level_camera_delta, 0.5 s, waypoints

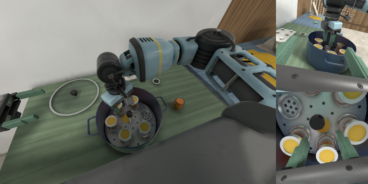R -63 387 217, 10 99 -8, -64 0 -76, 53. L -337 279 173, 93 0 35, 35 1 -93, 95. Base. Camera 503, 0 78 62, 100 0 0

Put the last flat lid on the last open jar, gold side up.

R501593500500500500500 L500500500
